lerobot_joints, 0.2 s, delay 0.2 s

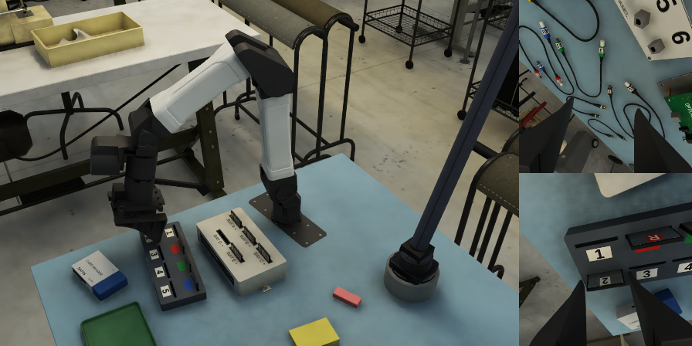R joints -23 4 118 45 89 -5, 329 -412 41, 22 -6 -97, 30 95 1, 54. L joints -12 -16 118 51 80 24, 339 312 137, 48 -7 -87, -47 82 -33, 75. Camera 682 386 817, -50 -63 -60, -78 63 -1
{"right_j1.pos": -22.7, "right_j2.pos": 4.1, "right_j3.pos": 118.0, "right_j4.pos": 44.8, "right_j5.pos": 88.5, "right_j6.pos": -4.9, "right_grip.pos": 72, "left_j1.pos": -12.3, "left_j2.pos": -15.8, "left_j3.pos": 117.8, "left_j4.pos": 50.5, "left_j5.pos": 80.0, "left_j6.pos": 24.1, "left_grip.pos": 100}

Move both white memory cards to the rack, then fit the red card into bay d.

{"right_j1.pos": -22.6, "right_j2.pos": 3.4, "right_j3.pos": 116.4, "right_j4.pos": 46.4, "right_j5.pos": 88.5, "right_j6.pos": -4.9, "right_grip.pos": 72, "left_j1.pos": -12.3, "left_j2.pos": -15.8, "left_j3.pos": 117.8, "left_j4.pos": 50.5, "left_j5.pos": 80.0, "left_j6.pos": 24.1, "left_grip.pos": 100}
